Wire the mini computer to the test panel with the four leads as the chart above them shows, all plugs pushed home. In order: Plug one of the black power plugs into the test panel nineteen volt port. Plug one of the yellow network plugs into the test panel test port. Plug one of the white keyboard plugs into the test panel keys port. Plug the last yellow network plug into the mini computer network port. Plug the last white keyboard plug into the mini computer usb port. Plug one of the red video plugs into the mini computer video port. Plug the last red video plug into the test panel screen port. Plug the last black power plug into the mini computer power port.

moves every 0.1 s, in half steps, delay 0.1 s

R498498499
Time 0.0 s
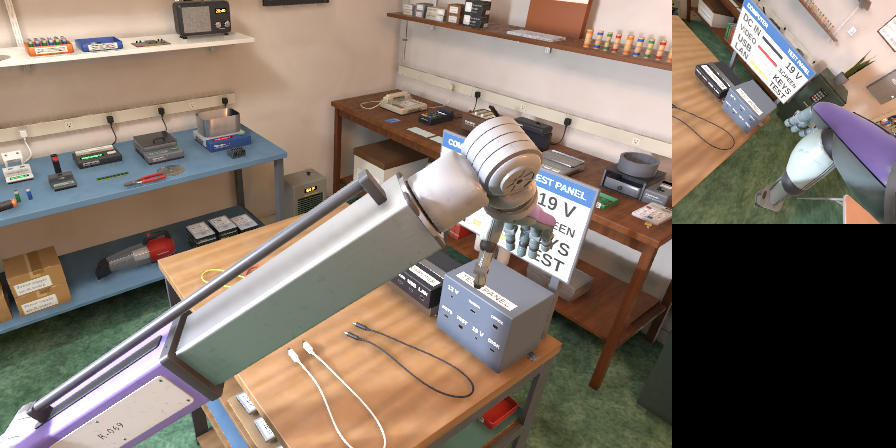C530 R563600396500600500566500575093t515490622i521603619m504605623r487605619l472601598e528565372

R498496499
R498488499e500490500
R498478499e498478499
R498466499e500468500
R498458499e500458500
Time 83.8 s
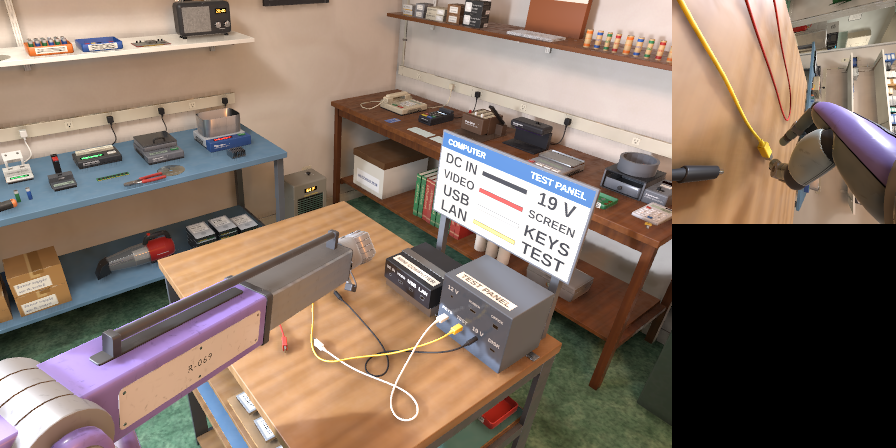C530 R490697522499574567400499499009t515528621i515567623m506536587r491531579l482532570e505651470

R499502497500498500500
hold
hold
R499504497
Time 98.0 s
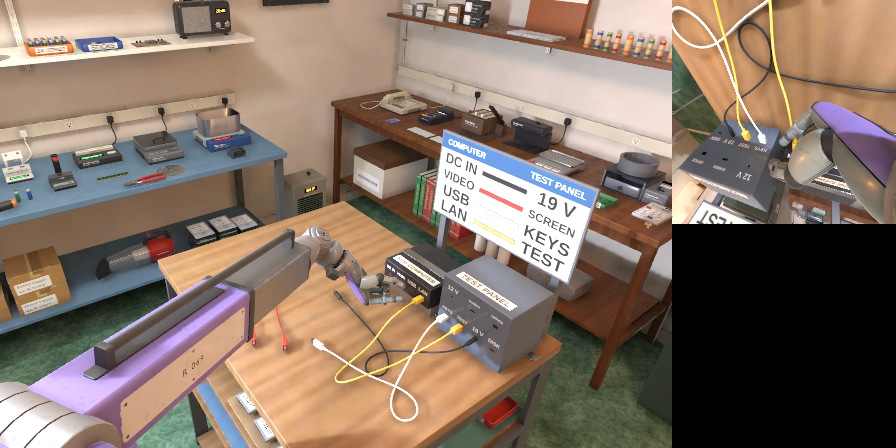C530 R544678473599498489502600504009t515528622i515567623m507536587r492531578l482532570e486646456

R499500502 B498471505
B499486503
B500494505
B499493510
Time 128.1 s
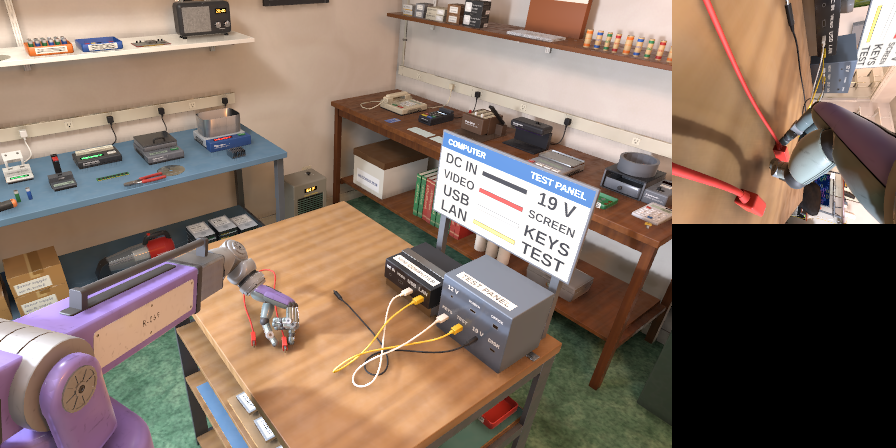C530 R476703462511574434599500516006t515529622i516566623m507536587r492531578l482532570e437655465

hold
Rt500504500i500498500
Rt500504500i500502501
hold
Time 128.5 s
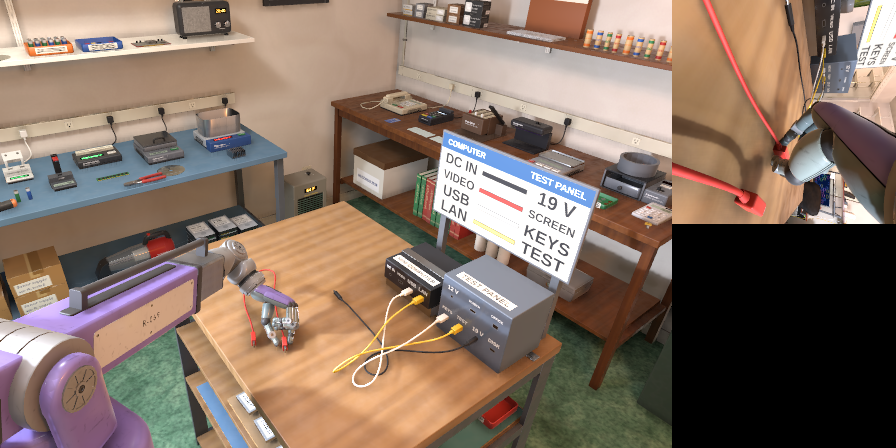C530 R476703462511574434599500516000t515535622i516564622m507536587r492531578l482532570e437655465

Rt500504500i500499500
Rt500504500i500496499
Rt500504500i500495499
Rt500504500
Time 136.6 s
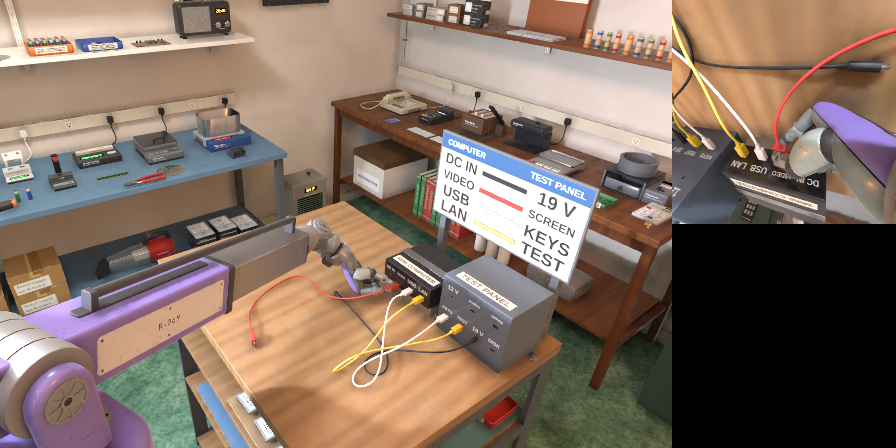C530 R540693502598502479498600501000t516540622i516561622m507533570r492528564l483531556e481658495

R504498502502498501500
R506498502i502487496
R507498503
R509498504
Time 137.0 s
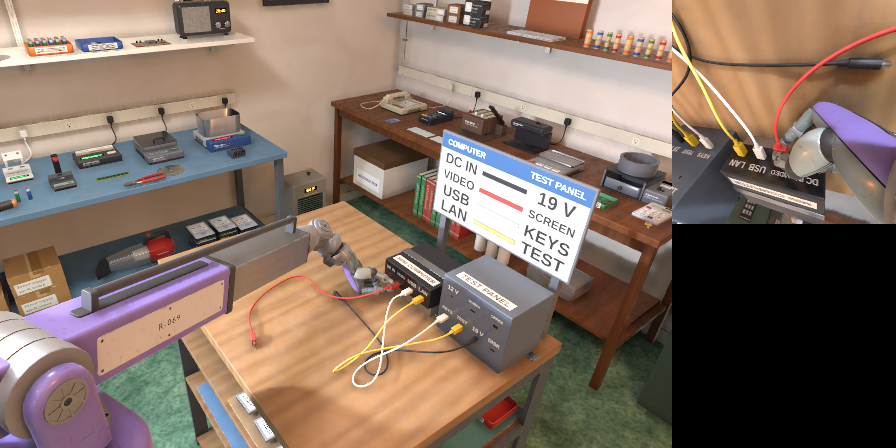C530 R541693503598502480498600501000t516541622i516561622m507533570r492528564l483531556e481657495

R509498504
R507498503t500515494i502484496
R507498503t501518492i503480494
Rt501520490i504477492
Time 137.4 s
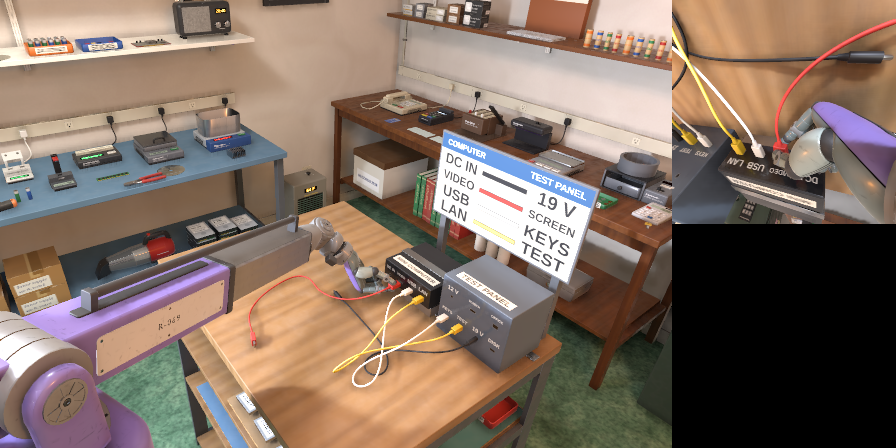C530 R542693504598502480498600501000t517542621i516562622m507533570r492528564l483531556e482658496

Rt501523488i504474490
Rt501526486i502471488
R505500498t500530483i498470486
hold
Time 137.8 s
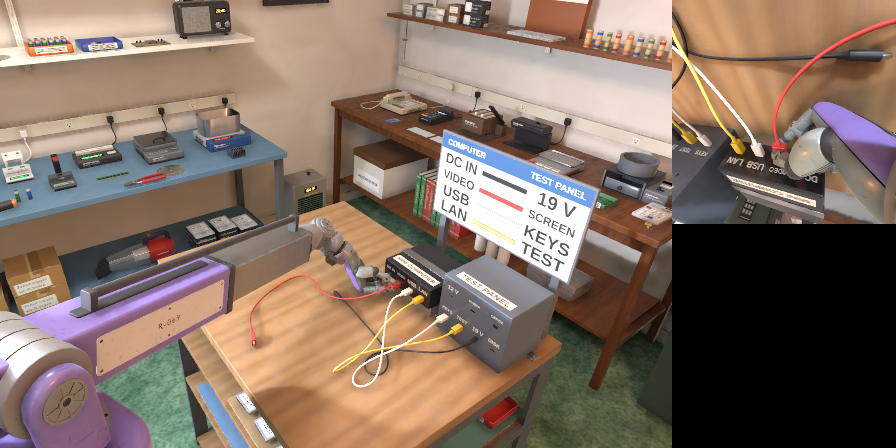C530 R542693504598502480498600501000t517541621i517561622m507533570r492528564l483531556e483658496

Rt503529484i505469487
hold
R503498499t502528485i504471488
R498498495
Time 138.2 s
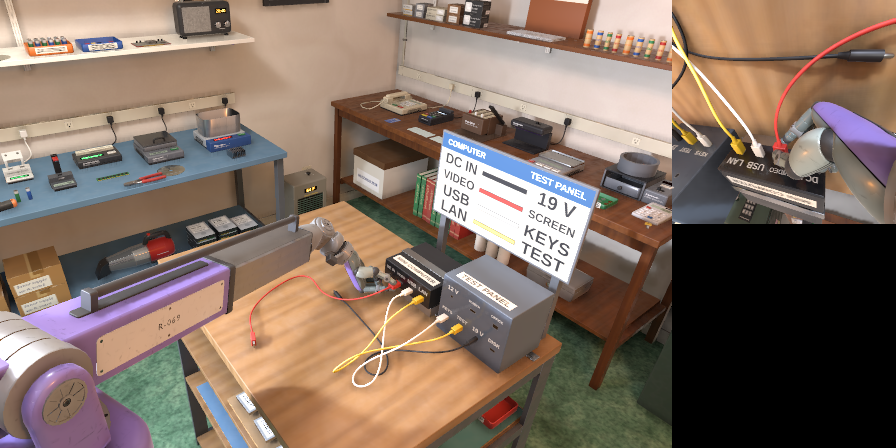C530 R542693504598502480498600501000t517542621i517561622m507533570r492528564l483531556e483658496

R494500493t502527486i505472489
R492502492t502523488i504474490
R495504496t502520491i503479493
R503502499t501518492i503481494
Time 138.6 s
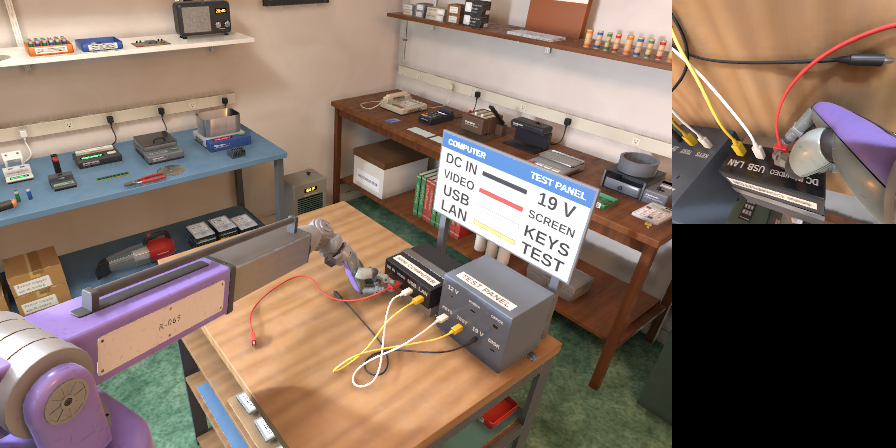C530 R541693504598502480498600501000t516541622i516561622m507533570r492528564l483531556e482658495

R509500504t501520490i503479493
R511498505t500518492i503482495
R509498504t500520490i504479493
Rt500522489i505476491
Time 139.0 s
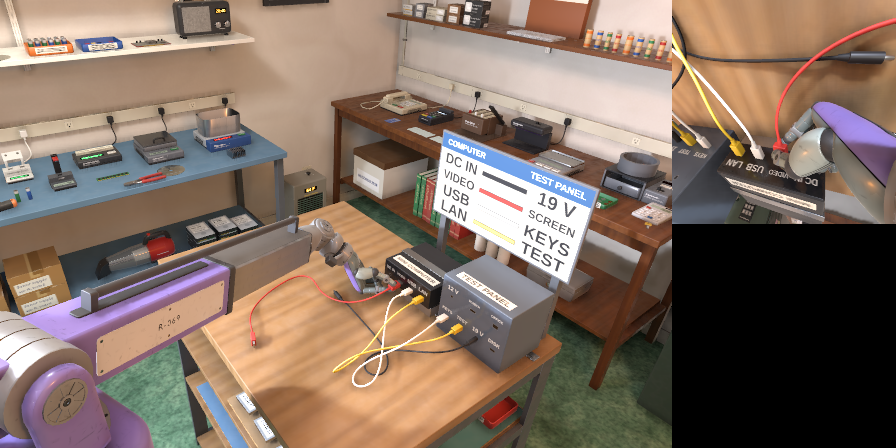C530 R542693504598502480498600501000t518541621i516561622m507533570r492528564l483531556e483658496

Rt500524488i504473490
Rt499525487i505472489
hold
hold
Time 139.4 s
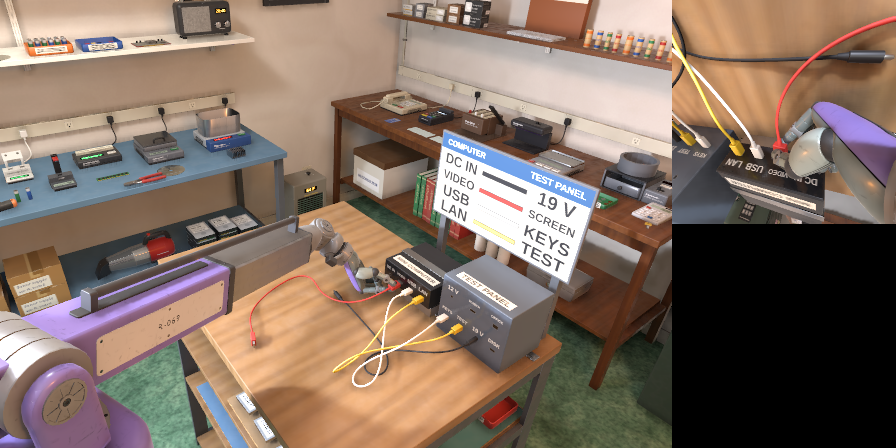C530 R542693504598502480498600501000t518542621i516562622m507533570r492528564l483531556e483658496

R502498496
R497498492
R495496491
R492494492t498521490i504475491
R495492496t497513494i503483495
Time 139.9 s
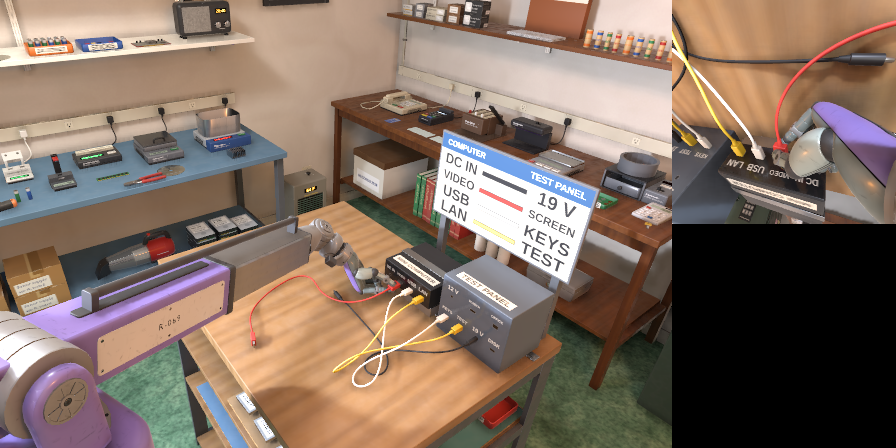C530 R541693504598502480498600501000t517542621i516562622m507533570r492528564l483531556e482658495

R501490498t499510496i502487496
R506492502t502510496
R509496504t503511496i500488497
R509498504t504512496
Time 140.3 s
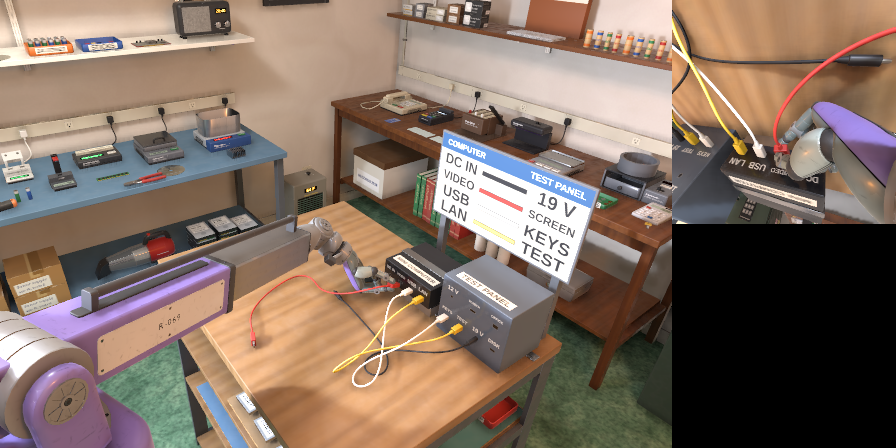C530 R541692504598502480498600501000t513541622i517561622m507533570r492528564l483531556e482657496

R509498504500500500500t503515494i501485496
R509498504t503519492i502483495
Rt505523489i503482494
Rt505527487i503481493
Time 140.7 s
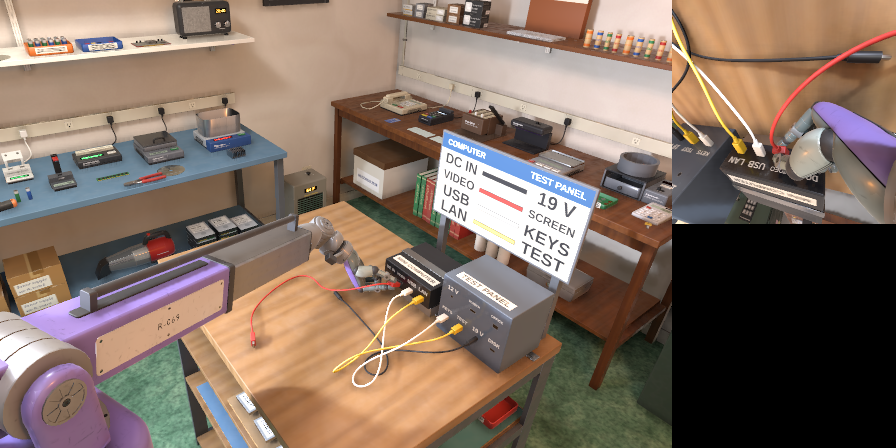C530 R542692504598502479498600501000t513538623i517558622m507533570r492528564l483531556e483657496

Rt506529485i503478491
Rt506530484i502476490
R506500500
R503500497
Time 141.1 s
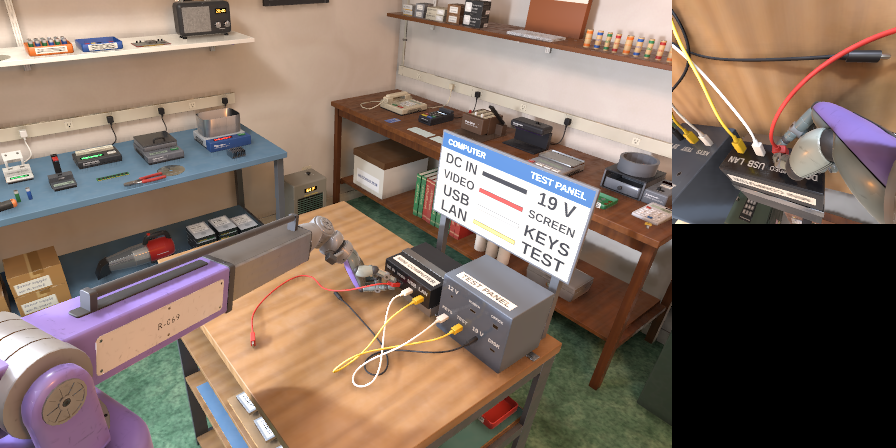C530 R542692504598502479498600501000t514539622i518559622m507533570r492528564l483531556e482657496

R498500495
R495502491
R491502490
R489500489t507522490i501483494
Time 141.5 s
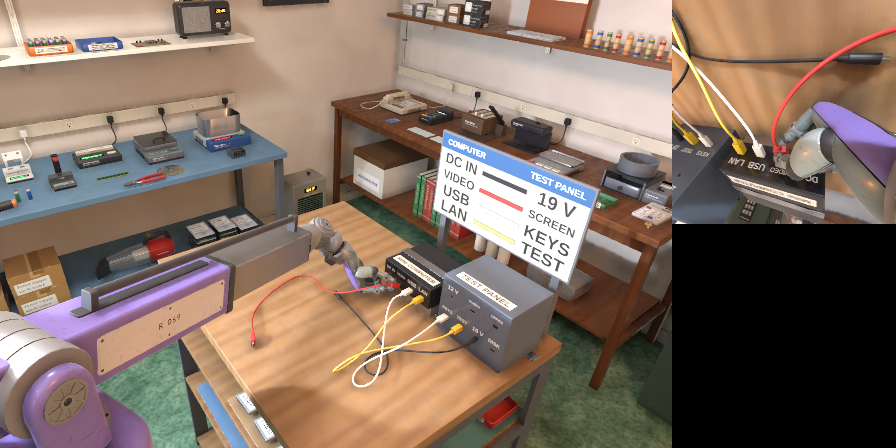C530 R541693504598502480498600501000t513540622i518559622m507533570r492528564l483531556e482657496

R490498492t507514494i500491497
hold
Rt504513495i501489497
Rt501512496
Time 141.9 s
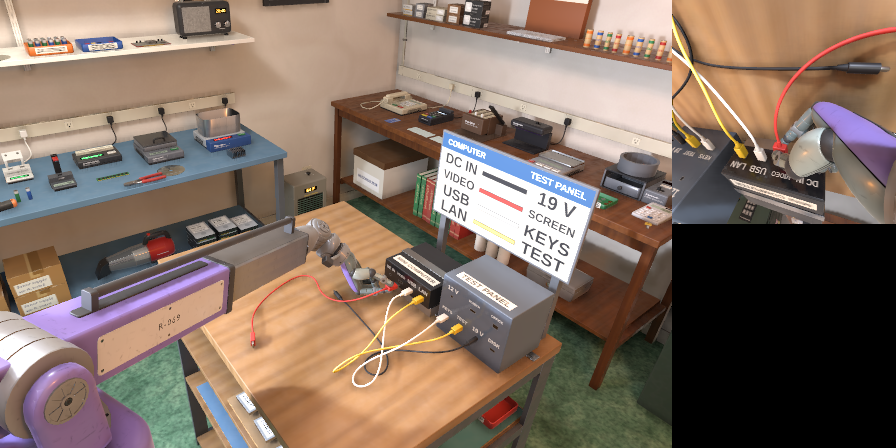C530 R540693502598502480498600501000t518541622i516562622m507533570r492528564l483531556e480657494

hold
hold
R503498497497496501500
R505498498497490503500t499511495i502487497
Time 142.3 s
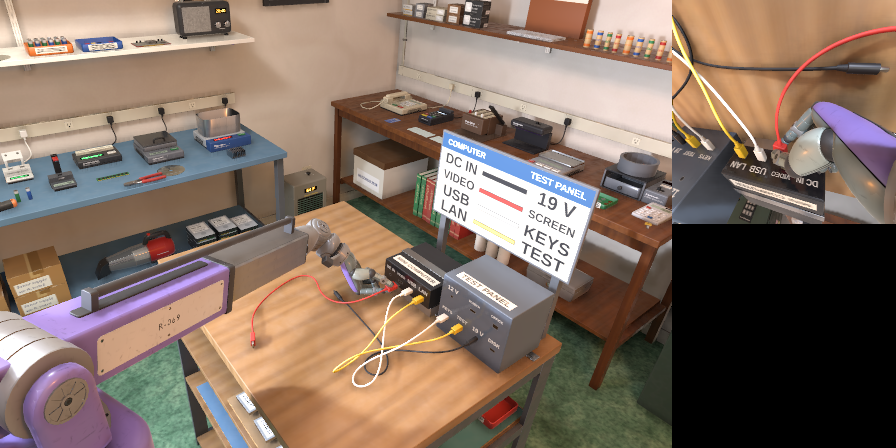C530 R540693502598502480498600501000t518542622i516563622m507533570r492528564l483531556e480657494

R507498499495488502500
R506496500496488500500
R504498500497492501500
hold
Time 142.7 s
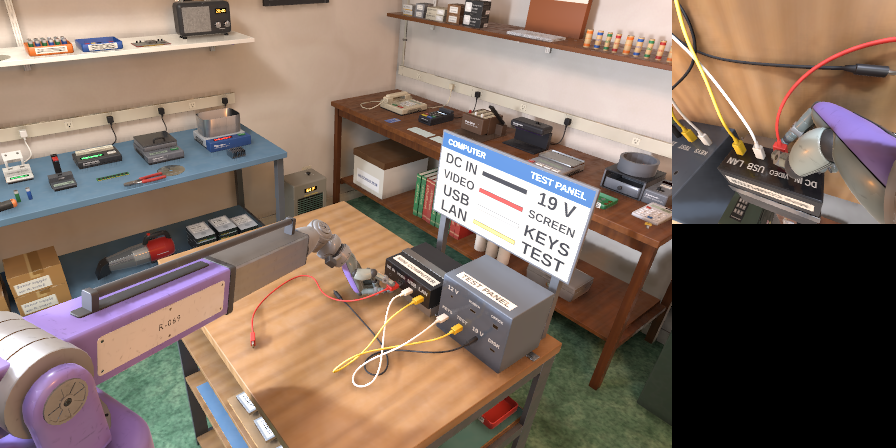C530 R541693503599503487497600498000t517541622i516562622m507533570r492528564l483531556e481657492

hold
hold
R504498502503500497500t500515494i503484496
R506498502505500493500t500515493
R509500504t500516493
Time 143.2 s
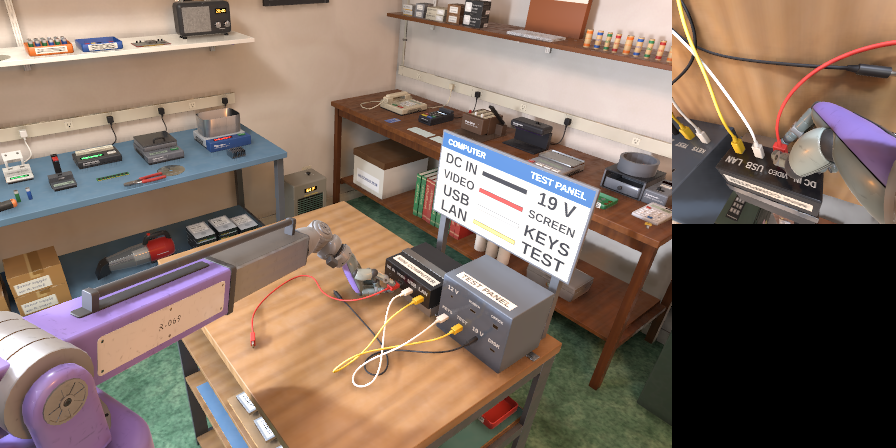C530 R541693504599502488498600499000t517541622i516561622m507533570r492528564l483531556e481658492

R511500505502500496500
R512498507t500519492i502483495
R510498506t499522489i502479493
R511498505t500525487i503476491
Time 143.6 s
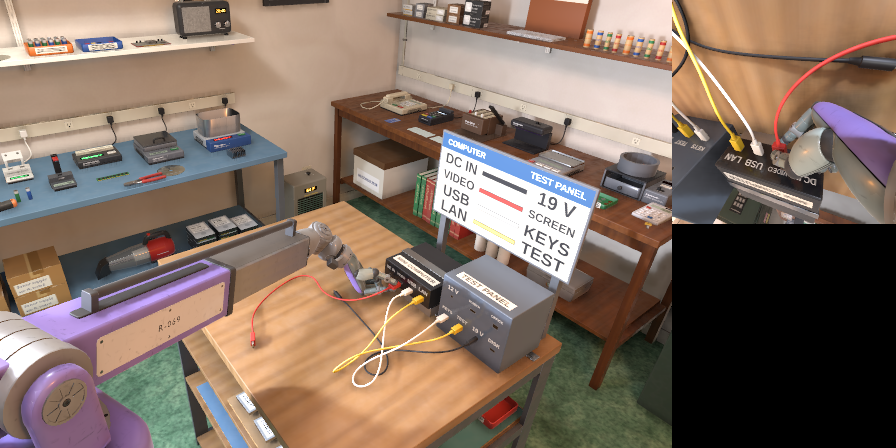C530 R542693505599500488500600500000t518540622i517561622m507533570r492528564l483531556e481659493

Rt501528485i505473489
Rt501530483i506469487
Rt502533481i507465484
hold
R506498500t501530483i506468486
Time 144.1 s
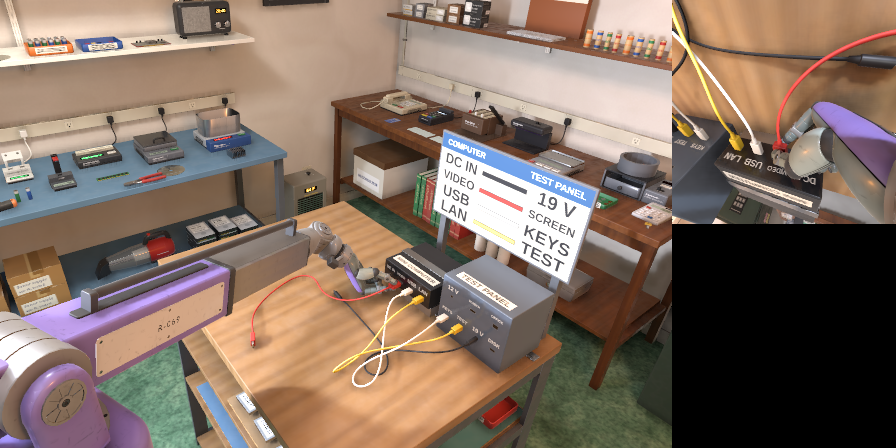C530 R542693505599500488500600500000t518542622i516561622m507533570r492528564l483531556e482659493

R502498496t501529484i506469487
R498498495t500528484i505470487
R498496495t500527485i505471488
R499494497t500524487i504474490
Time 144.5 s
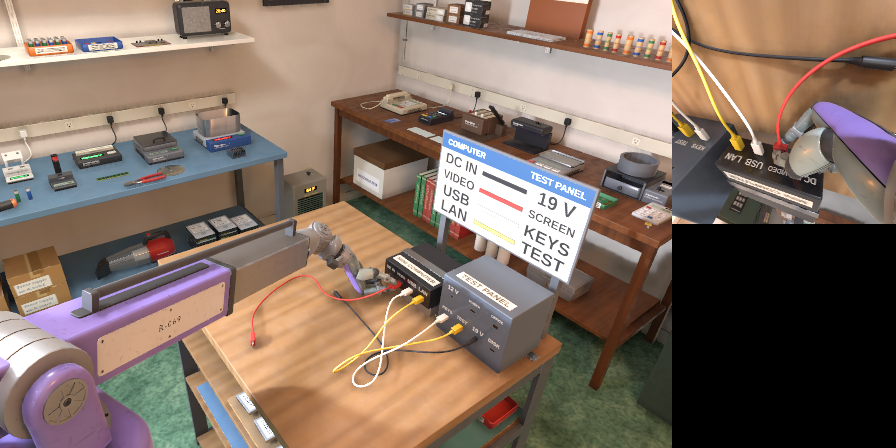C530 R542693504599500488500600500000t516542622i517561622m507533570r492528564l483531556e481658493

R504494500t499516493i502483495
R507496503t499511495i501487496
R509498504t499514494i501484495
R511498505t499516493i502480494
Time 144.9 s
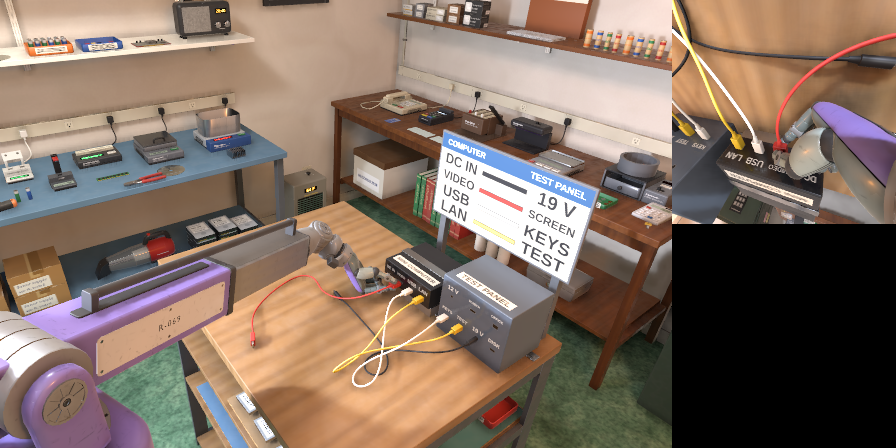C530 R542692505599500488500600500000t516541622i517562622m507533570r492528564l483531556e482658493

Rt500519491i503478493
Rt500522489i504475491
Rt501525487i505474490
Rt500526486i504472489
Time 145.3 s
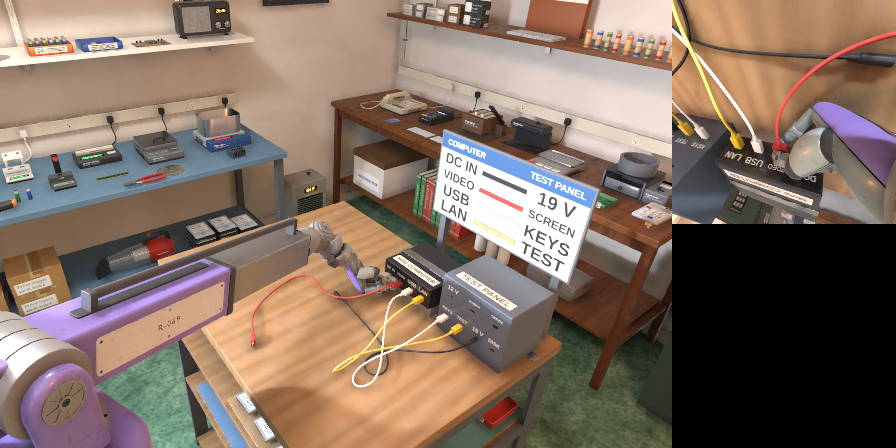C530 R543692505599500488500600500000t516541622i516561622m507533570r492528564l483531556e482658493

Rt501530483i506469486
R512498503t502532481i507466484
R514496504t502533480i506465483
R516496504500498500500
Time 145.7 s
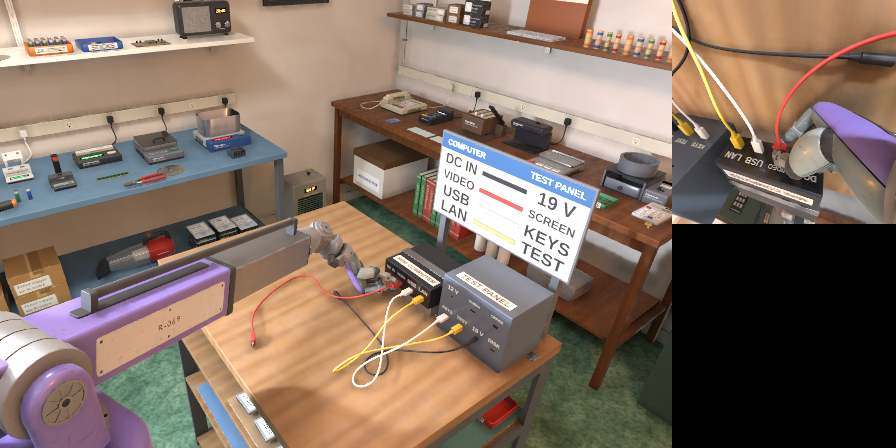C530 R543692505599500488500600500000t517542621i516561622m507533570r492528564l483531556e482658494

R517496507500494500500
R517496505503492499500
R519496506503492499500
R521496507501492498500t504533480i506465484
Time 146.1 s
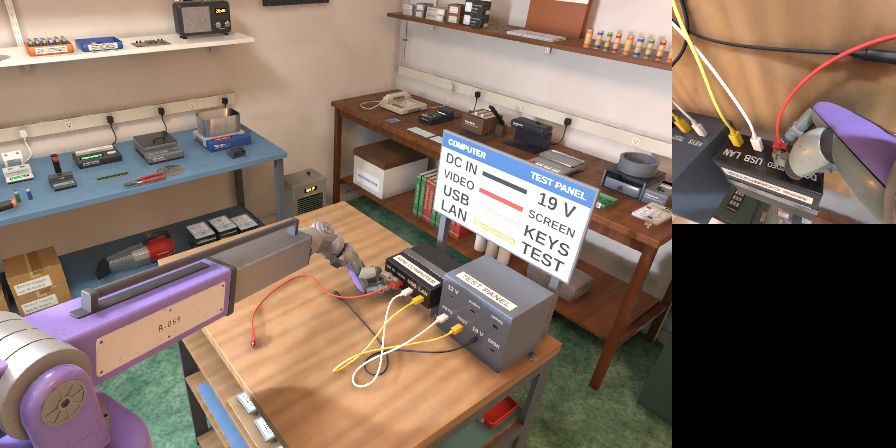C530 R544692505600501491499600500000t517542621i517561622m507533570r492528564l483531556e483658492

R522496509500492500500
hold
R522496509501496498500
hold
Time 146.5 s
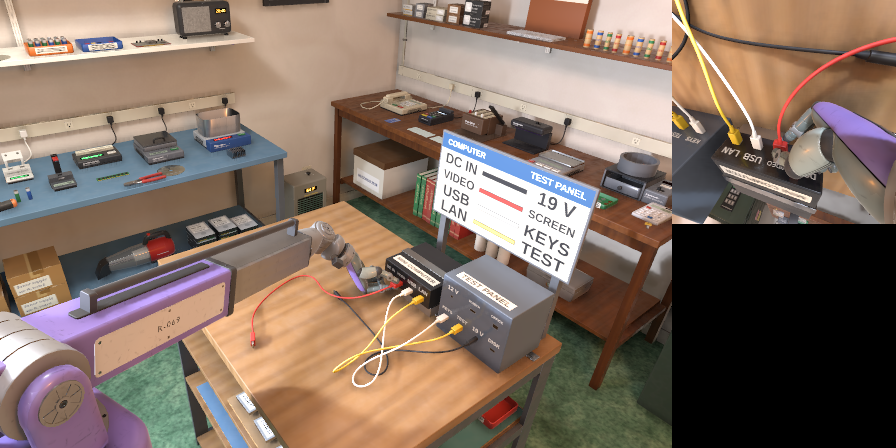C530 R544692506600501494499600500000t518544621i517563622m507533570r492528564l483531556e483658491

hold
R511498500t501524486i504472489
R504500495t500509497i501490498r500500499
R502500494t500499500i500501500r500500501
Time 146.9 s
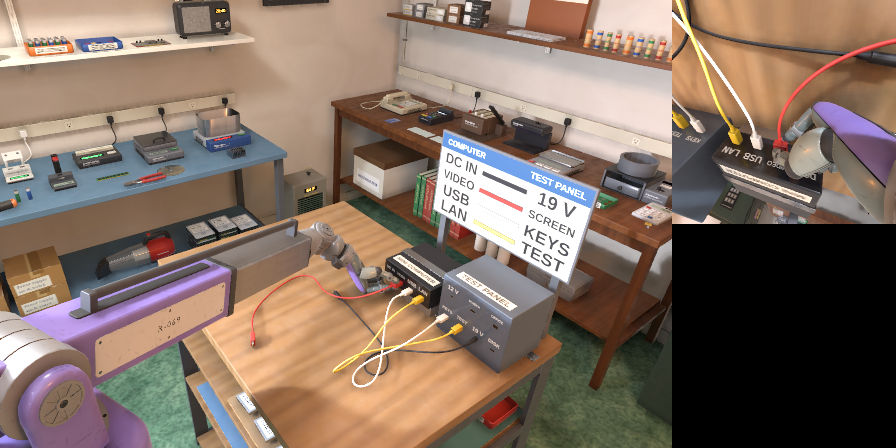C530 R544692505600500495499600500000t518543621i516563622m507533570r492528564l483531556e482658491

Rr499500500
Rt501500499i500501500r500500499
Rt501500499i500501500r500500499
Rt501498499i500503500m500500501r501500500l500500501
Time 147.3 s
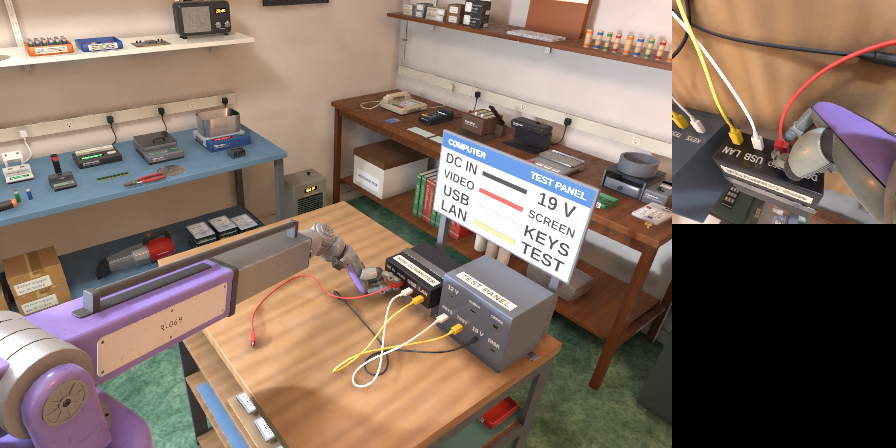C530 R544692505600500495500600500000t518541621i516565623m507533570r492528564l483532556e482658490

Rt499491500i499506500m500500503r500500503l500499504
Rt498487501i499505500m500501510r500501506l500500508
Rt497490501i499502500m500501507l500500506
R496498498t498495501m500503510r499502508l500501508
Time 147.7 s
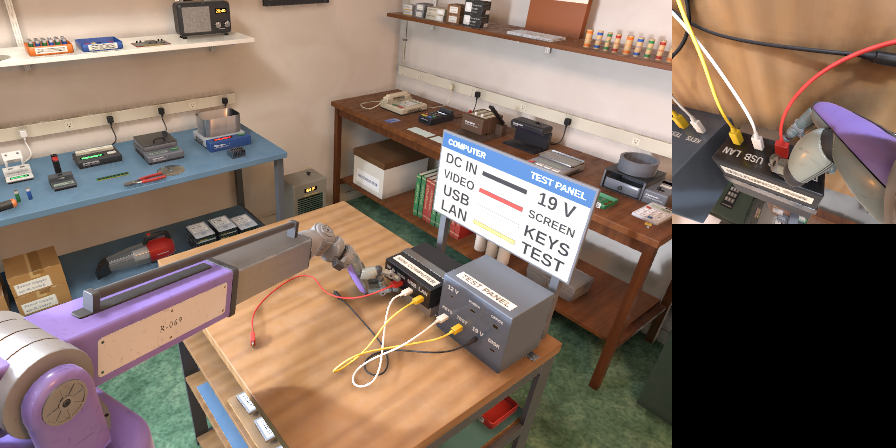C530 R544692505600500495500600500007t517530621i516570623m507533577r492529570l482531562e483658490

R493498497i500498500m500502507r499502506l500501505
R484498496i500497500m499502507r499502506
R476498494m499501504l500501502
R467494491m500501503l500501502
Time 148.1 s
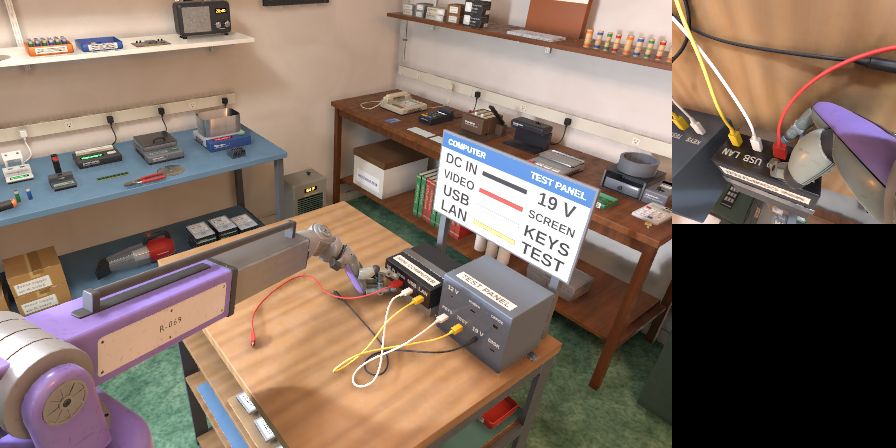C530 R542692505600500495500600500008t516528622i515567623m506536585r491531577l482532567e480658490

R458488487l500500503
R449482481503502499500l500500503
R445476477507506499500l500500501
R442474472515514495500l500500501
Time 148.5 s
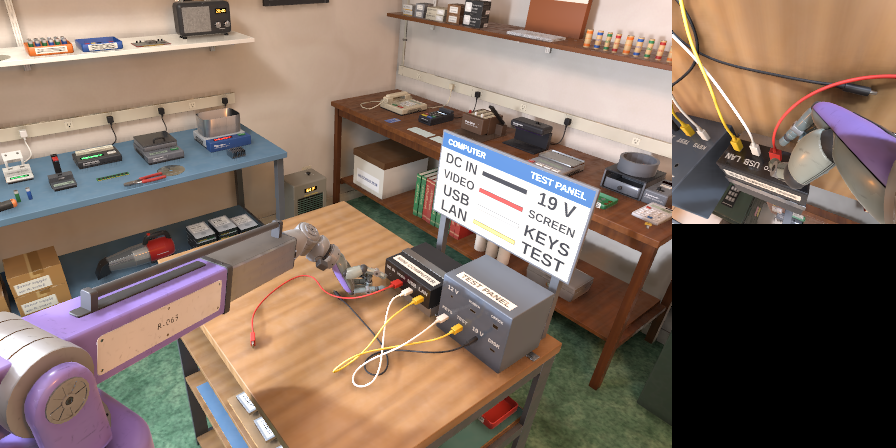C530 R533690502600500494500600501008t516528622i515567623m507536587r491532578l482532570e474656487

R438476468525524493500
R433482468535534489500
R432488470542542487500
R432496472547546485500
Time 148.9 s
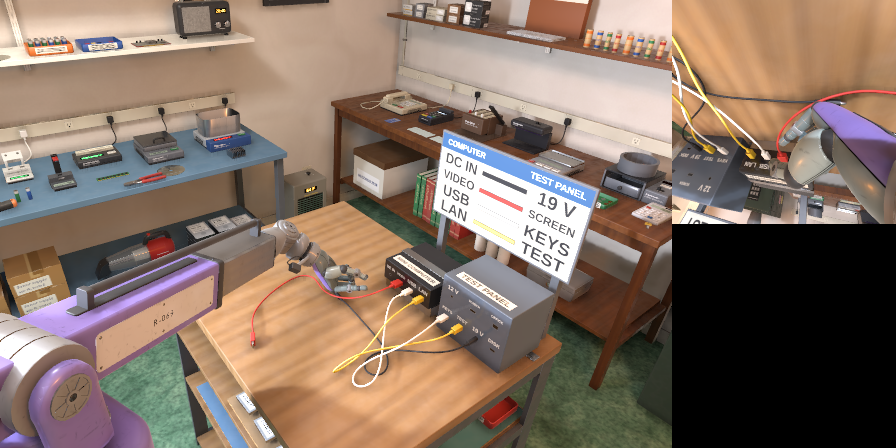C530 R521686496597497477507598519008t516528622i515567623m507536587r491532578l482532570e463653483

R430498471550548484500
R431498469552548485500
R432496470552548485500
R434496471552548485500
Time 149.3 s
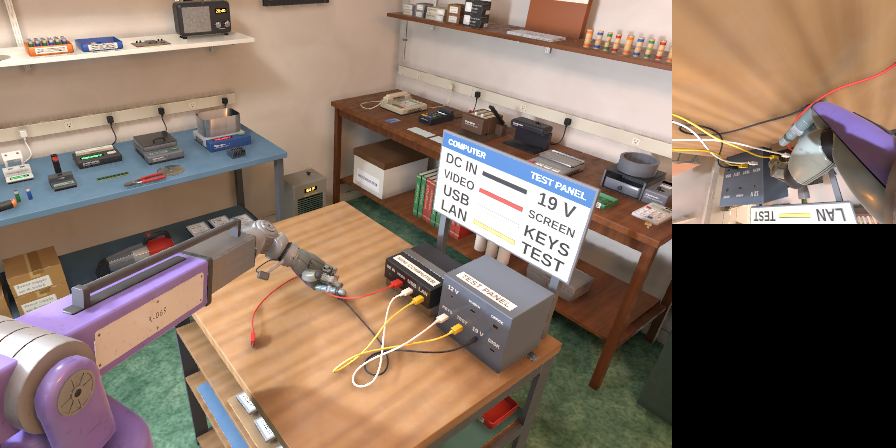C530 R506686489584501446528585546008t516528622i515567623m507536587r491532578l482532570e451653483

R432496470550548484500
R433496468550548484500
R433496468552550485500
R433496468552550485500
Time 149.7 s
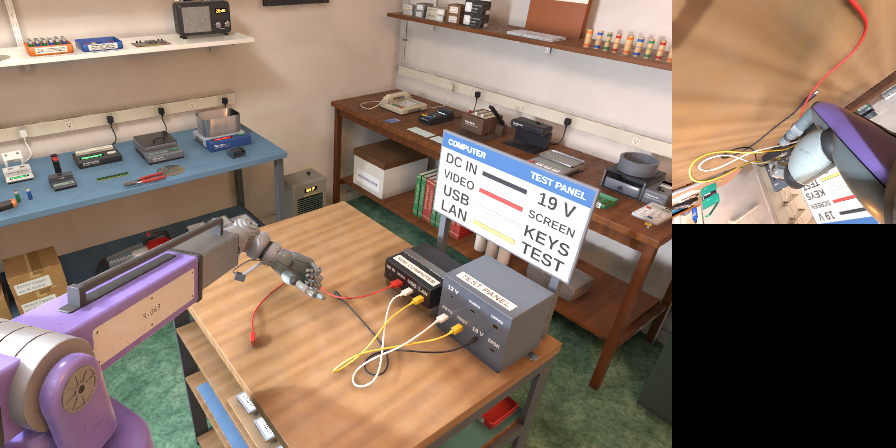C530 R491686482561519423556558559008t516528622i515567623m507536587r491532578l482532570e440651481

R434498466552550485500
R434498466550548484500
R432498465552548485500
R433498463552548485500
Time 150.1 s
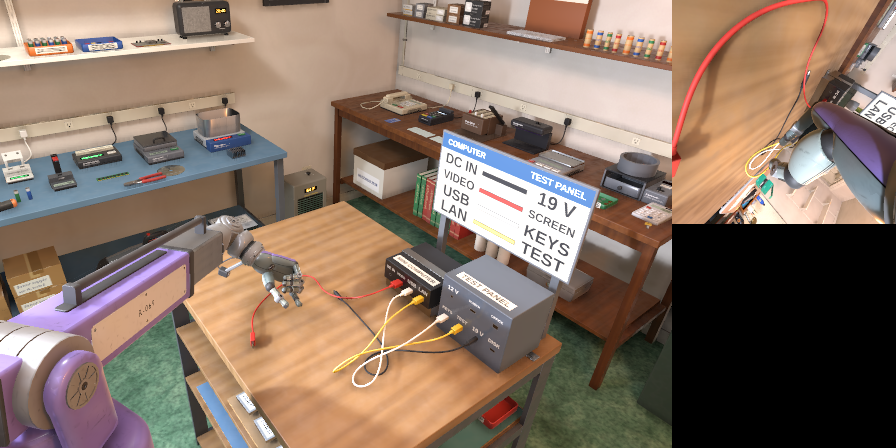C530 R476687475538542418580530552008t516528622i515567623m507536587r491532578l482532570e432648476

R434498462550550484500
R437502463547546485500
R444508468544542488500
R455516473534534490500
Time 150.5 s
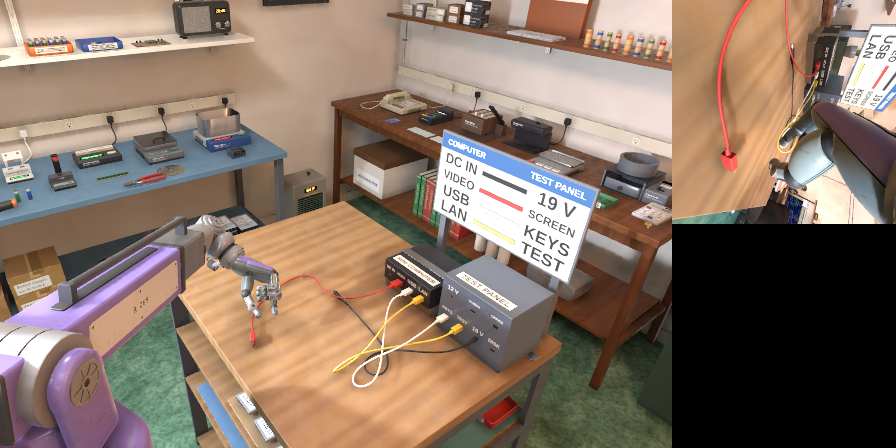C530 R463688468519566427595507531008t516528622i515567623m507536587r491532578l482532570e424645469

R467522480525526493500
R479524487515516495500
R492520494
R499514497502502501500
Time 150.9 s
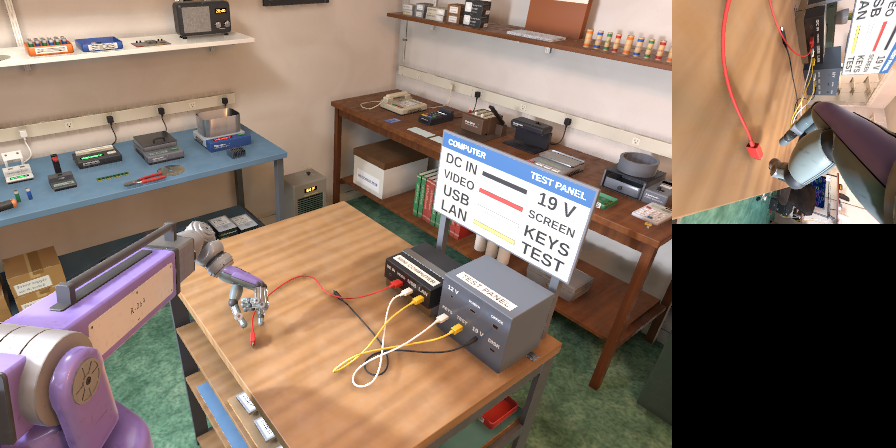C530 R458693466513574434598500520008t516528622i515567623m507536587r491532578l482532570e421647467

hold
hold
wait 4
R503500499
hold
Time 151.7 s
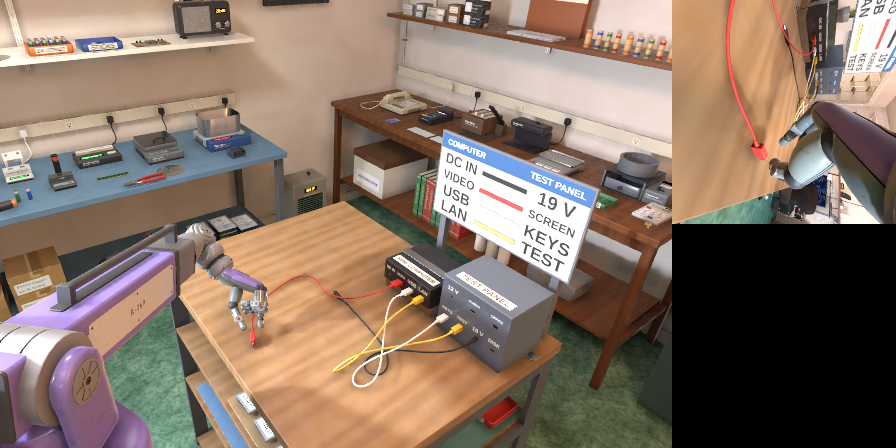C530 R458694466513574434598500520008t516528622i515567623m507536587r491532578l482532570e421648467

hold
hold
R501506498502506501500
R499514497503512499500
R499522497503516499500
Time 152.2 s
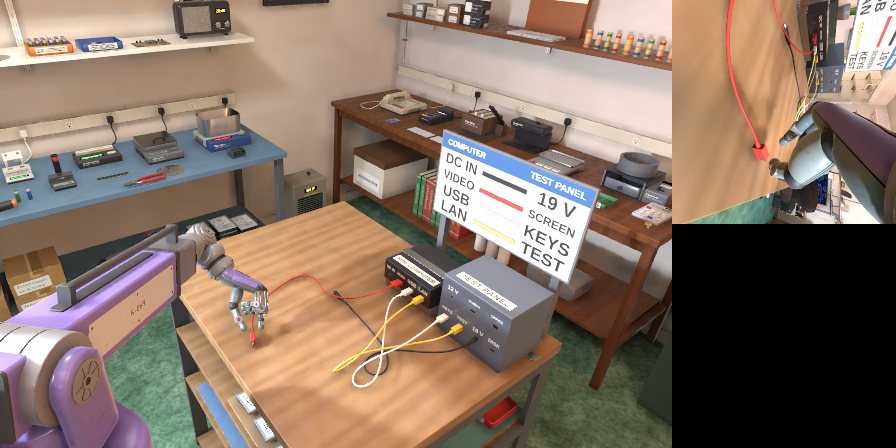C530 R458696466510574434599500516008t516528622i515567623m507536587r491532578l482532570e422649468

R498528499500518500500
R500532500500512500500
R501528498
R501520498
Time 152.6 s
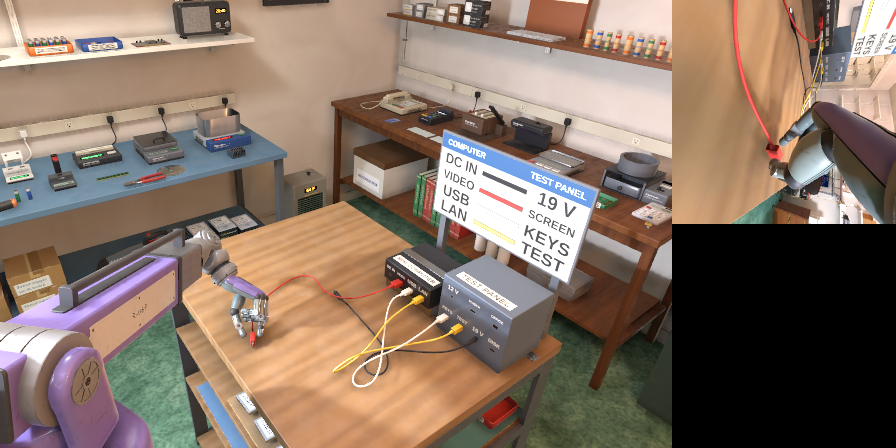C530 R457701466505574433600500508008t516528622i515567623m507536587r491532578l482532570e423653470

R501510498
R501504498
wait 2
Rt500503500i500496499
Rt500504500i500494499
Rt500505500i500497499
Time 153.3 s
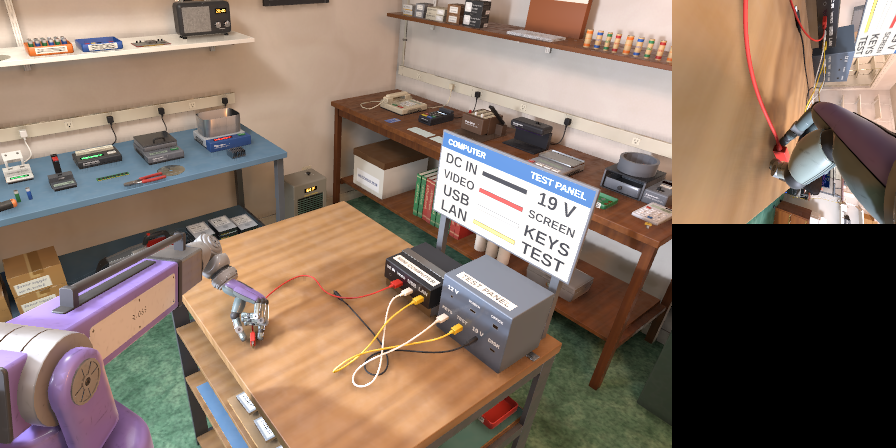C530 R457703466505574433600500508006t515530622i515565622m507536587r491532578l482532570e423655470

Rt501504500i500501500
Rt501504500
Rt501504500i500503501
Rt501504500
